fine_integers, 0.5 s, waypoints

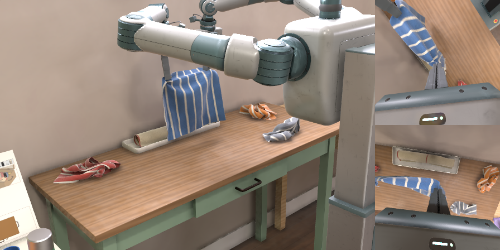R 699 -75 1191, 9 0 -100, -1 -100 0, 2. L 700 136 1192, 9 -18 -98, -86 48 -17, 2. Base. Camera -717 1181 1622, 73 -59 -34, -64 -77 -4
69869,-7516,119101,31376,-135,1360,248,70045,13640,119210,15605,-26958,3106,247,0,0,0

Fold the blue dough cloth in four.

69869,-7530,119114,31367,-147,1355,200,70032,13651,119203,15607,-26956,3098,211,2,1,2
